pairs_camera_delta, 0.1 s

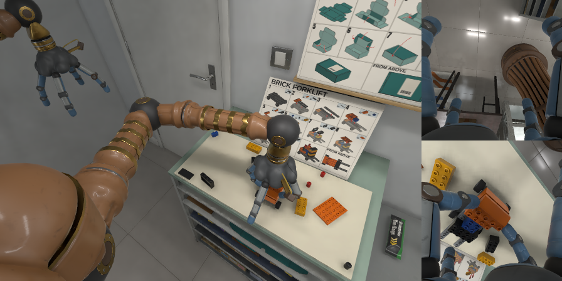R 205 169 734, 10 68 72, -80 -38 47, 60, tips 0 -40 170, 134 0 167, 0 39 170, -131 0 168. L -511 -173 811, 9 70 71, 95 -26 14, 195, tips 0 110 179, 110 0 179, 0 -110 179, -110 0 179. Base. Camera 748, -9 -69 -71

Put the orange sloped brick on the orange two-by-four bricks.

R: position x=+1 y=+1 z=+2 grip=-15 thumb thumb_x=+0 thumb_y=+4 thumb_z=-2 index index_x=+3 index_y=+0 index_z=-3 middle middle_x=+0 middle_y=-5 middle_z=-2 | L: position x=+0 y=+0 z=+0 | base forward=+0 left=+0 turn_left=+0.0
